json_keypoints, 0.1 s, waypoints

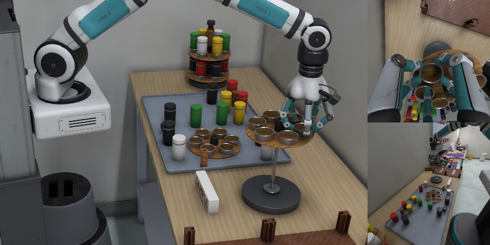R 635 -318 242, 2 -1 -100, -66 75 -2, 51, tips 0 -31 143, 34 -16 145, 19 26 143, -25 28 145, -22 -7 140. Base. Camera -131 -1327 873, 34 82 -46, 93 -37 3
{"arm": {"points": [632.9, -316.4, 362.4, 658.4, -344.3, 243.1, 611.3, -291.0, 241.8], "thumb": [0.0, -31.3, 142.6], "index": [34.5, -16.2, 144.5], "middle": [18.6, 26.2, 143.4], "ring": [-24.9, 27.7, 144.5], "little": [-22.2, -7.3, 140.3]}, "base": [0.0, 0.0, 0.000]}

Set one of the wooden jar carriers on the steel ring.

{"arm": {"points": [633.0, -316.5, 291.6, 653.5, -338.7, 172.1, 616.2, -296.6, 171.2], "thumb": [0.0, -27.3, 140.6], "index": [14.4, 2.6, 133.5], "middle": [7.6, 7.1, 132.5], "ring": [-3.0, 14.6, 134.5], "little": [-18.6, -7.3, 139.1]}, "base": [0.2, 0.0, 0.000]}
